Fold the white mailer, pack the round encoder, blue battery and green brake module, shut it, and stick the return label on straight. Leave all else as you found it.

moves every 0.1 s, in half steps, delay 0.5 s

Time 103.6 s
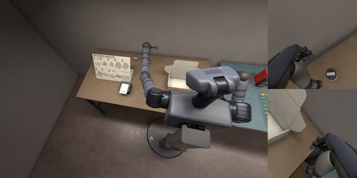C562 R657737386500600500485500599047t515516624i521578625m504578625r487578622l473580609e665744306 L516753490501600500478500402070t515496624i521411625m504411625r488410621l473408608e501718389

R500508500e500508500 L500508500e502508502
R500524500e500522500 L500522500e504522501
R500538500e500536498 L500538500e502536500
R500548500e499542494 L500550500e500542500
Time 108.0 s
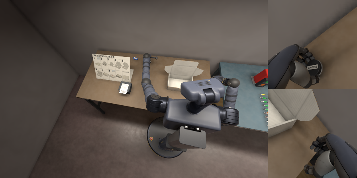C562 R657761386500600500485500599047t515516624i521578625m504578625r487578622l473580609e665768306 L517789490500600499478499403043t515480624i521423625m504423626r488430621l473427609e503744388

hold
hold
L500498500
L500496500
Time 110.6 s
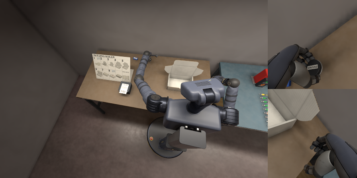C562 R657761386500600500485500599047t515516624i521578625m504578625r487578622l473580609e665768306 L517780489500600499478499402043t515480624i521423625m504423626r488430621l473427609e486732390

L492496379e409504431
L499496384
L513498393
L525498401
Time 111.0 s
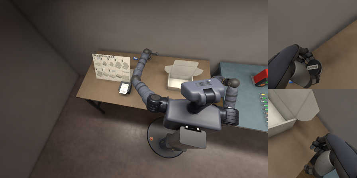C562 R657761386500600500485500599047t515516624i521578625m504578625r487578622l473580609e665768306 L516768482500600500478500402043t515480624i521423625m504423626r488430621l473427609e479730388

L538496403
L548496403
L560496402
L570496402
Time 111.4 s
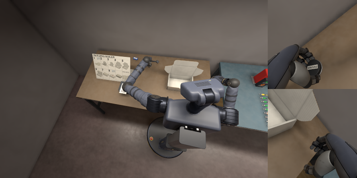C562 R657761385500600500485500599047t515516624i521578625m504578625r487578622l473580609e665768306 L515768457499600501478500402043t515480624i521423625m504423626r488430621l473427609e460731373

L580496409
L583496416
L587496427
L592496439e580542541
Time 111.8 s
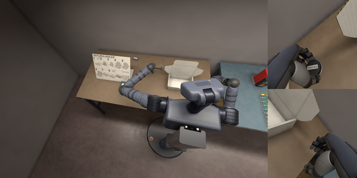C562 R657761386500600500485500599047t515516624i521578625m504578625r487578622l473580609e665768306 L525767435500600500478500402043t515480624i521423625m504423626r488430621l473427609e454731366

L595496452
L599496466
L611496474t501475494i499518497m501511497
L624496479
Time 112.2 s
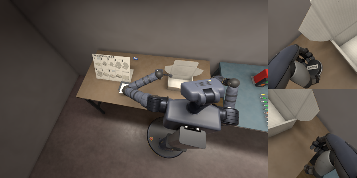C562 R657761386500600500485500599047t515516624i521578625m504578625r487578622l473580609e665768306 L542766416500600500478500402043t515480624i521423625m504423626r488430621l473427609e460738368

L619496484e624510530
L602498490e602500520
L563508498e558502507
L525524503t503473493i499516496e518508496
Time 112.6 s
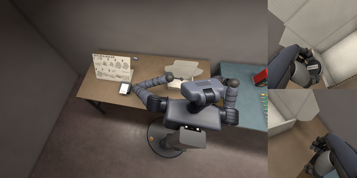C562 R657761386501600500485500599047t515516624i521578625m504578625r487578622l473580609e665768306 L564765406500600500478500402043t515480624i521423625m504423626r488430621l473427609e480747377

L505550505e489516486
L501574504e477522478
L500572502
L498558500
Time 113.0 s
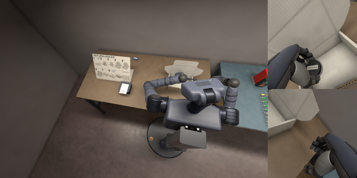C562 R658761386500600500485500599047t515516624i521578625m504578625r487578622l473580609e665768306 L588765403499600500478499403043t514481624i521424626m504423625r488430621l473427609e507750383

L498546500
L500538500
L500532500
L500524500t502478495i499513498m500509498
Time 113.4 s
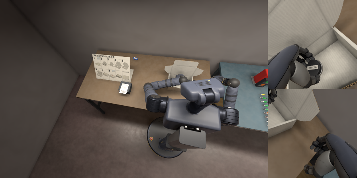C562 R657761386500600500485500599047t515516624i521578625m504578625r487578622l473580609e665768306 L590778404499600499478499402043t514481624i521424625m504423625r488430621l473427609e508753381

L500514498t501492499i500505499m500503499
Lt500501500i500499500m500499500r500499500l500499500
L498500500t500502500i500498500m500498500r500498500l500498500
Lt500503500i500497500m500497500r500496500l500496500
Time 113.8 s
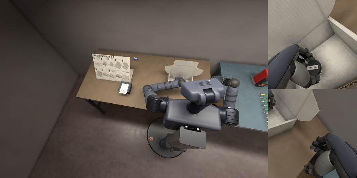C562 R657761386500600500485500599047t515516624i521578625m504578625r487578622l473580609e665768306 L590787404500600500478500402043t514481624i521424625m504423625r488430621l473427609e505757377

Lt500503500i500496500m500496500r500495500l500495500
Lt500510500i500492500m500492500r500487500l500487500
Lt500508500i500494500m500495500r500488500
Lt501505500i500497500
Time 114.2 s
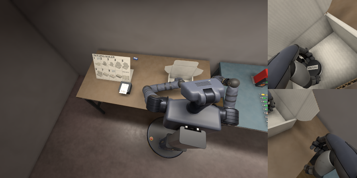C562 R657761386500600500485500599047t515516624i521578625m504578625r487578622l473580609e665768306 L590790404500600500478500402046t514483624i521423625m504422625r488429621l473427609e504758376

hold
hold
hold
R502454522508506500500e533476522 L500472500t500499500
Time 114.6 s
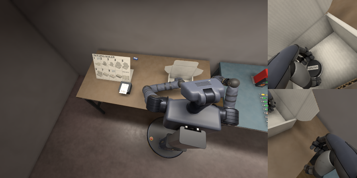C562 R657761386500600500485500599047t515516624i521578625m504578625r487578622l473580609e665768306 L589790404500600500478500402059t514490625i521416625m504415625r488420622l473416610e504758376

R505408544519510502500e549456551 L500442500
R506392552521510502500e551446561 L502424500
R504396550521510502500e538450566 L502416498t500504500i500496500m500496500r500496500l500497499
R506394550523512502500e518456572 L498408492t500513500i500487500m500488500r500488500l499490496
R504394550523512502500 L492404489502502500500t500514500m500487500r500488500l499489496
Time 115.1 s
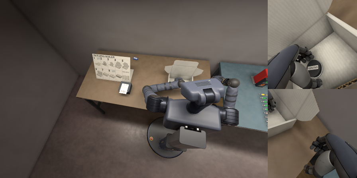C562 R657760386500600501486499599047t515516624i521578625m504578625r487578622l473580609e665768306 L589790404500600500478500402063t515492624i521415625m504414625r488414621l473412609e504758376

R502394551523510502500 L471402496508504498500i500491500r500491500l500493497e496464529
R504396550522510500500 L445404503511506496500t500503500l500497499e467462527
R504396550522510500500 L424406509513506495500e436454525
R501402547521510502500 L411410514515506495500e406424531
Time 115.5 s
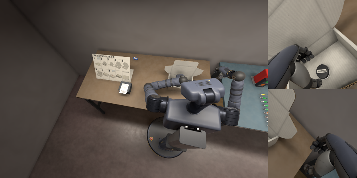C562 R659736398500599517494483598047t515516624i521578625m504578625r487578622l473580609e675757319 L590772404500600500478500402067t515494625i521412625m504412626r488412622l473410609e508754381

R500440529513506502500 L414414517515508495500e389402526
R500480508 L423418524514508497500e389392514
R502498500 L431420534511506496500e395404495
R504502497502500500500 L436422546511506496500e408436478
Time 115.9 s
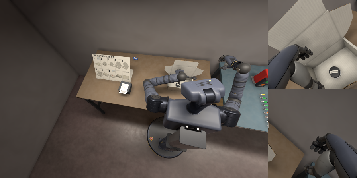C562 R660713410501594533502467594047t515516624i521578625m504578625r487578622l473580609e676746335 L581750404503600507475507404090t515506625i521401626m504401625r488401622l472401605e506746387

L438426559513506495500e424458468
L439428571515508495500
L441430581515508495500
L442434589515506495500e460490471
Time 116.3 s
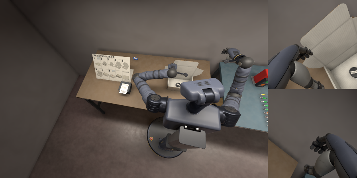C562 R660702416502592540506460592047t515516624i521578625m504578625r487578622l473580609e676738344 L563732409506598518470519407090t515506625i521401626m504401625r488401622l472401605e484727392

R500500500 L446438597515506495500
L450444596513506495500
L467464562509502496500
L490490520
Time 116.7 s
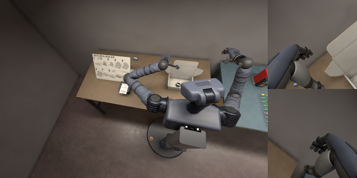C562 R660702415502591540506460591047t515516624i521578625m504578625r487578622l473580609e676739343 L550715423511595528466530411090t515506625i521401626m504401625r488401622l472401605e466715385

hold
hold
L502502498500500500500
L500502500
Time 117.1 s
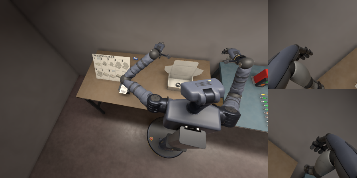C562 R660702416502591540506460591047t515516624i521578625m504578625r487578622l473580609e676739343 L538702444516592536463539416090t515506625i521401626m504401625r488400622l472401605e459713381

hold
R500498498
hold
hold
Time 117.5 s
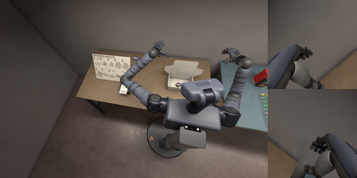C562 R660702415502591540506460591047t515516624i521578625m504578625r487578622l473580609e676739344 L538701444516591537463541416090t515506625i521401626m504401625r488400622l472401605e459712380

hold
hold
B500500494
B500500484
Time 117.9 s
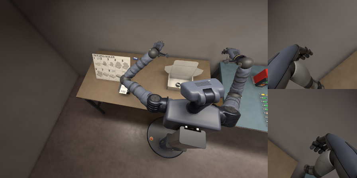C562 R660702415502591540506460591047t515516624i521578625m504578625r487578622l473580609e676739344 L538702444516591537463540416090t515506625i521401626m504401625r488400622l472401605e459713380

B500500472
R506500499 L504498499 B500500461
R506500499500502500500 L506498499 B500500451
R504500497 B500500443
L502500500 B500500436
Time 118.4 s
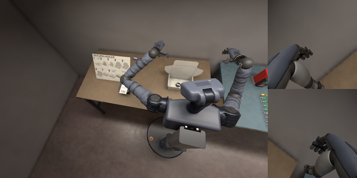C562 R661702414503591540507460591047t515516624i521578625m504578625r487578622l473580609e676739343 L539702445517591537462541417090t515506625i521401626m504401625r488400622l472401605e459713381

B500500430
B500500426
R502500498 B500500424
L502500498 B500500424
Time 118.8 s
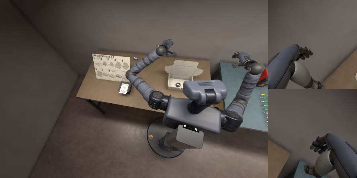C562 R677702401508592539519460590047t515516624i521578625m504578625r487578622l473580609e681739330 L560701447521591534452540422090t515506625i521401626m504401625r488400622l472401605e471713392

B500500425
B500500428
B500500432
B500500439
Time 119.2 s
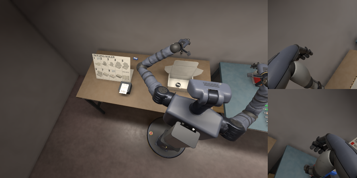C562 R698702373516592537538460583047t515516624i521578625m504578625r487578622l473580609e687739305 L594702444528591529436540435090t515506625i521401626m504401625r488400622l472401605e494713410

B500500447
R498500502 B500500456
L496498503 B500500466
B500500478
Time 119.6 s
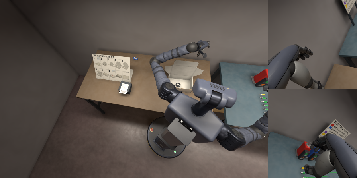C562 R714702341524592532556460572047t515516624i521578625m504578625r487578622l473580609e687739276 L629702433534592522423540451090t515506625i521401626m504401625r488400622l472401605e524713423

R498498502 L496500503 B500500489
R497498505 B498500495
L496500503 B492500491
B484500483
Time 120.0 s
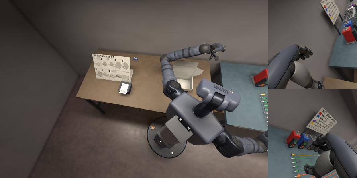C562 R720702317529591528566460563047t515516624i521578625m504578625r487578622l473580609e683739256 L650702421537592516416540463090t515506625i521401626m504401625r488400622l472401605e547713428

B477501473
R496496491 L496496491 B469501464
R498498492 B462501457
L499498496 B456502450
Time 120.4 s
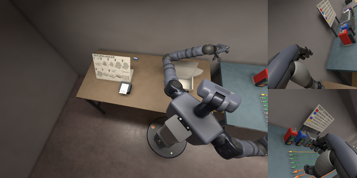C562 R720702312530592527569460561047t515516624i521578625m504578625r487578622l473580609e681739250 L654702419537592515415540466090t515506625i521401626m504401625r488400622l472401605e552713428

R496498499 B450503442
B445503437
B441504433
B437504427
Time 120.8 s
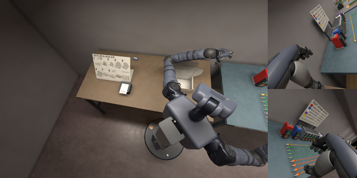C562 R711702292532592524574460554047t515516624i521578625m504578625r487578622l473580609e669739236 L655702404539592511412540474090t515506625i521401626m504401625r488400622l472401605e555713424

R496498499 B433505425
B432505423
L496498501 B431505422
B430505422
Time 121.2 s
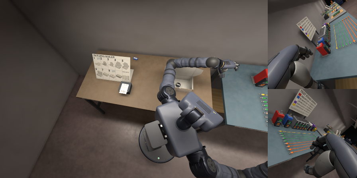C562 R689702254536592518583460540047t515516624i521578625m504578625r487578622l473580609e639739209 L654702375540592504409540491090t515506625i521401626m504401625r488400622l472401605e559713414

B431505421
B433505423
B435505426
B438505431
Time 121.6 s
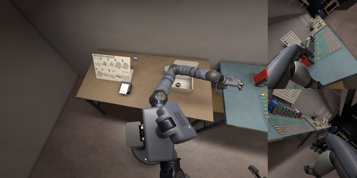C562 R649702212539591509590460519047t515516624i521578625m504578625r487578622l473580609e591739181 L645701338540591495409540513090t515506625i521401626m504401625r488400622l472401605e562713399

B443504436
R503500504 B447504442
B453503447
B459503454
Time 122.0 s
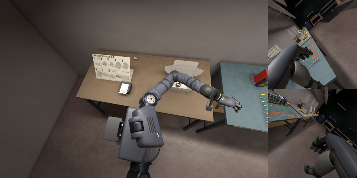C562 R600702181540591499591460497047t515516624i521578625m504578625r487578622l473580609e536739165 L626701304538591485415540534090t515506625i521401626m504401625r488400622l472401605e561713383

R504500501 L504502501 B465502462
B472502471
L505502503 B480501479
R506502501 B488501488
